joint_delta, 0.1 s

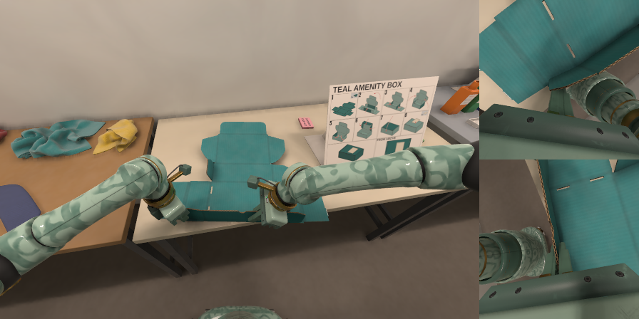R joints 87 36 -112 115 82 -46 8, 384 -40 818, 1 49 -87, 100 -2 0, 3. L joints 39 42 -50 121 96 -117 51, 382 165 823, 0 -17 -98, -74 -67 12, 0. Torso joints 300. Base. Head 0 49. Camera 159 -1 1334, 66 0 -75, 0 -100 0

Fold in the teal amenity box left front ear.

R501493498495505496503497 L540446497413506488426500 T501 B500500500
